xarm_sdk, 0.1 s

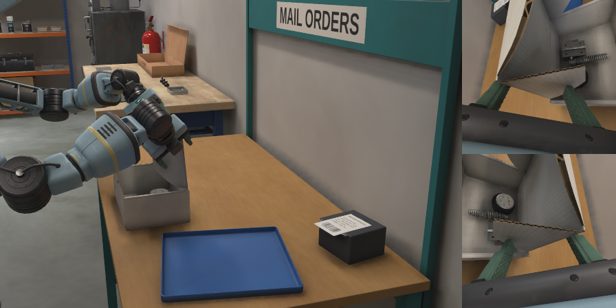R 681 -136 1002, 32 70 -63, 78 19 60, 80. L 660 107 1005, 43 -64 -64, -80 6 -59, 80. Base. Camera 531 -1481 1421, 21 93 -30, 98 -22 -1
right.set_servo_cartesian([680.8, -135.9, 1002.4, 136.3, -29.0, 128.3])
right.set_gripper_position(619)
left.set_servo_cartesian([659.5, 106.7, 1005.4, -137.1, -29.1, -118.5])
left.set_gripper_position(619)
base.move(0.0, 0.0, 0.0)

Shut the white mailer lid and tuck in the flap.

right.set_servo_cartesian([665.0, -130.1, 1001.5, 134.3, -23.5, 135.7])
right.set_gripper_position(618)
left.set_servo_cartesian([642.7, 100.4, 1002.4, -135.0, -23.7, -124.5])
left.set_gripper_position(618)
